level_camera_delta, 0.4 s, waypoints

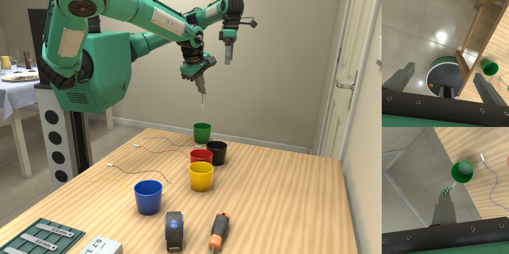R 43 256 1036, 23 91 36, -62 42 -66, 0. L 162 179 1245, 0 100 0, -21 0 -98, 110. Camera 467, 1 36 93, 100 -2 0

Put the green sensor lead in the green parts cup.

R505601502500500500500 L500500500500500500500
